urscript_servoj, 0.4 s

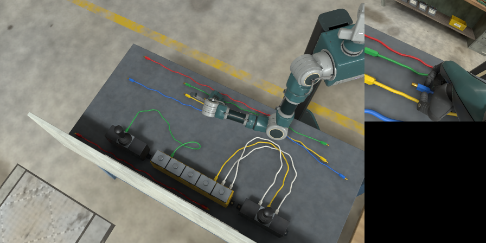R joints 17 14 119 94 -60 -91 106, -140 -509 -3, -18 -20 -96, -68 73 -3, 5, tips 18 32 106, 19 60 108, 7 44 71, -10 41 63, -22 40 57. Torso joints 781. Base. Camera 666 -712 1760, -39 2 -92, 25 96 -9
servoj([0.3000, 0.2408, 2.0855, 1.6369, -1.0427, -1.5873, 1.8554])
rq_move(241)
set_thumb([0.018, 0.032, 0.106])
set_index([0.019, 0.060, 0.108])
set_middle([0.007, 0.044, 0.071])
set_ring([-0.010, 0.041, 0.063])
set_little([-0.022, 0.040, 0.057])
set_torso([0.781])
set_base([0.000, 0.000, 0.0000])

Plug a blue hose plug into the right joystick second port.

servoj([0.2999, 0.2406, 2.0853, 1.6361, -1.0430, -1.5866, 1.8565])
rq_move(231)
set_thumb([0.017, 0.030, 0.107])
set_index([0.018, 0.063, 0.108])
set_middle([0.007, 0.044, 0.073])
set_ring([-0.010, 0.041, 0.065])
set_little([-0.022, 0.040, 0.059])
